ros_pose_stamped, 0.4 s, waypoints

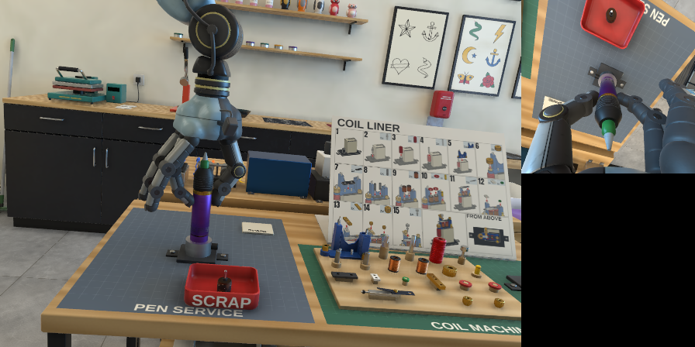R 772 -62 120, -2 0 -100, -100 -5 2, 26, tips 0 -26 175, 30 94 176, 0 23 177, -30 94 177. Base. Camera 579 -751 334, 39 89 -22, 92 -38 11
pose: {position: {x: 0.7724, y: -0.0621, z: 0.1201}, orientation: {x: 0.723, y: -0.691, z: -0.006, w: 0.005}}
gripper: {position: 0.0259}
thumb: {thumb_x: 0.0000, thumb_y: -0.0262, thumb_z: 0.1751}
index: {index_x: 0.0303, index_y: 0.0943, index_z: 0.1759}
middle: {middle_x: 0.0000, middle_y: 0.0230, middle_z: 0.1774}
ring: {ring_x: -0.0303, ring_y: 0.0945, ring_z: 0.1767}
base: {forward: 0.0000, left: 0.0000, turn_left: 0.000}

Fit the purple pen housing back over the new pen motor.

pose: {position: {x: 0.7719, y: -0.0628, z: 0.1171}, orientation: {x: 0.616, y: -0.788, z: -0.002, w: -0.002}}
gripper: {position: 0.0266}
thumb: {thumb_x: 0.0000, thumb_y: -0.0274, thumb_z: 0.1751}
index: {index_x: 0.0303, index_y: 0.0951, index_z: 0.1760}
middle: {middle_x: 0.0000, middle_y: 0.0239, middle_z: 0.1780}
ring: {ring_x: -0.0303, ring_y: 0.0944, ring_z: 0.1767}
base: {forward: 0.0002, left: 0.0000, turn_left: 0.000}
